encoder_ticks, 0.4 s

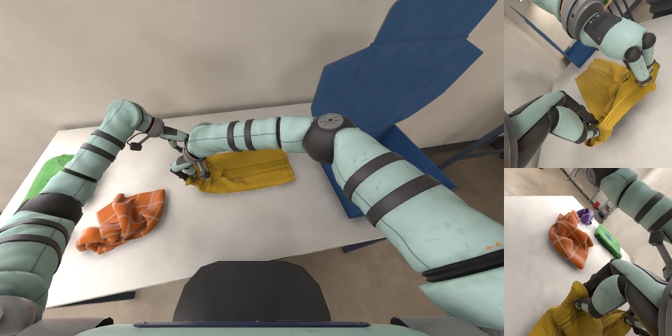R joints 94 6 -90 65 113 -43 -8, 431 218 77, 0 0 -100, 1 100 0, 1, tips 12 23 104, 17 36 103, 4 37 105. L joints 45 46 -22 78 117 -95 -30, 543 243 88, 1 -7 -100, -21 98 -7, 0, tips 12 -29 105, 18 -40 105, 3 -40 104. Torso joints 249. Base. Head 0 48. Camera 134 3 564, 57 0 -82, 0 -100 0
3116,2111,1026,2785,3337,1564,1959,1,12,23,104,17,36,103,4,37,105,2559,2573,1802,2932,3385,965,1708,0,12,-29,105,18,-40,105,3,-40,104,249,0,0,2048,2048,2593

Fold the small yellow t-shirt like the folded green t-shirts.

3133,2154,1015,2835,3353,1570,1964,0,17,59,87,14,17,90,5,26,98,2578,2569,1792,2943,3384,965,1734,0,18,-67,84,13,-16,90,5,-30,98,247,0,0,2048,2048,2593
